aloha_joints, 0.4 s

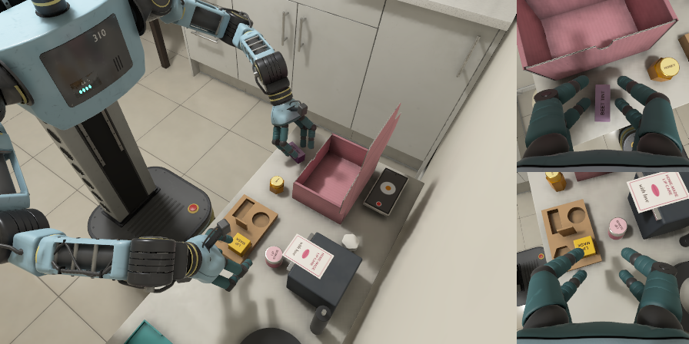R joints 55 31 -40 74 79 -81 42, 603 -137 81, 17 57 -81, 96 -29 0, 49, tips 19 -33 131, 19 33 131, -19 33 131, -19 -33 131. L joints 29 51 -33 113 -132 70 -70, 549 226 45, 55 -20 -81, -34 -94 0, 37, tips 19 27 131, 19 -27 131, -19 -27 131, -19 27 131. Torso joints 587. Base. Camera 824 -335 755, -36 49 -80, 82 57 -2
[0.503, 0.897, -0.577, 1.966, -2.309, 1.218, -1.222, 0.33, 0.019, 0.027, 0.131, 0.019, -0.027, 0.131, -0.019, -0.027, 0.131, -0.019, 0.027, 0.131, 0.957, 0.541, -0.701, 1.289, 1.373, -1.421, 0.741, 0.44, 0.019, -0.033, 0.131, 0.019, 0.033, 0.131, -0.019, 0.033, 0.131, -0.019, -0.033, 0.131, 0.587, 0.000, 0.000, 0.000]

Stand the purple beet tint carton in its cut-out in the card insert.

[0.491, 0.896, -0.584, 1.965, -2.326, 1.204, -1.219, 0.31, 0.019, 0.024, 0.131, 0.019, -0.024, 0.131, -0.019, -0.024, 0.131, -0.019, 0.024, 0.131, 0.956, 0.541, -0.701, 1.289, 1.373, -1.421, 0.741, 0.45, 0.019, -0.033, 0.131, 0.019, 0.033, 0.131, -0.019, 0.032, 0.131, -0.019, -0.032, 0.131, 0.587, 0.000, 0.000, 0.000]
